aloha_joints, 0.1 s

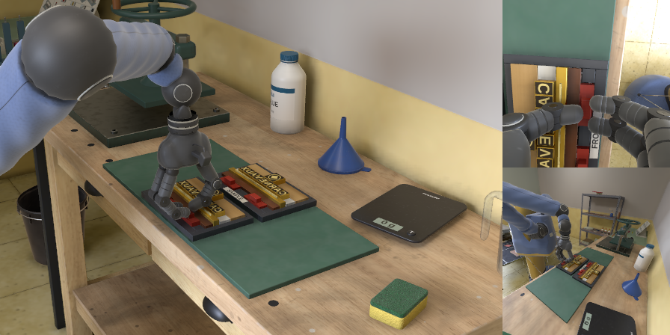R joints 12 131 -7 128 -70 35 -24, 446 -575 921, -1 -3 -100, -87 50 0, 6, tips 0 -15 159, 15 13 160, -15 13 161. Torso joints 399. Base. Camera -680 -1281 1626, 81 41 -42, 45 -89 1
[0.210, 2.294, -0.127, 2.226, -1.223, 0.603, -0.413, 0.04, 0.000, -0.015, 0.159, 0.015, 0.013, 0.160, -0.015, 0.013, 0.161, 0.399, 0.000, 0.000, 0.000]

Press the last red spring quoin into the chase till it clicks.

[0.221, 2.290, -0.132, 2.229, -1.221, 0.599, -0.412, 0.00, 0.000, -0.003, 0.151, 0.015, 0.004, 0.155, -0.015, 0.003, 0.154, 0.399, 0.000, 0.000, 0.000]
